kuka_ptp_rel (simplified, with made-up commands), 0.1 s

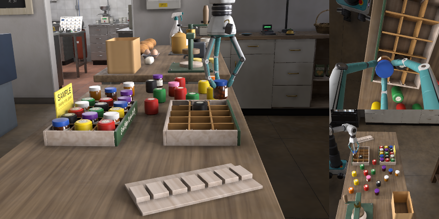R joints 68 82 -83 130 77 -80 64, 407 -388 120, 0 0 -100, 97 -26 0, 39, tips 0 -25 199, 23 14 199, -22 13 199. Torso joints 461. Base. Camera 404 735 351, 15 -95 -27, -99 -15 -3

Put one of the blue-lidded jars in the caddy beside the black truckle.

PTP_REL {A1 -0.83, A2 -0.24, A3 -0.55, A4 -0.54, A5 -0.96, A6 1.01, A7 -0.10}
GRIP(24.0)
SET_thumb({thumb_x 0.0, thumb_y -2.1, thumb_z 0.1})
SET_index({index_x 1.6, index_y 1.2, index_z 0.9})
SET_middle({middle_x -1.4, middle_y 1.0, middle_z 0.6})
